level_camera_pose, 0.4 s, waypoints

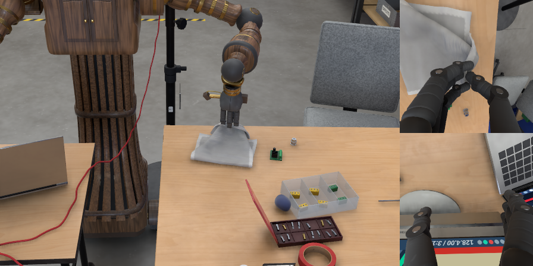R -781 971 1191, 0 100 0, 100 0 7, 126, tips 0 -75 145, 23 74 147, 0 74 147, -23 74 147. L 134 997 1562, 3 98 22, 16 -22 96, 0, tips 0 7 144, 23 3 144, 0 -11 149, -23 2 144. Camera 1085, 1 56 83, 100 -3 0
R305743548500600500600500507126t500500500i500500500m500500500r500500500 L534749641503598522516478596000t500500500i500500500m500500500r500500500

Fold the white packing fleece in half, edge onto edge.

L531733630502599515517484597000t500491496m500513495
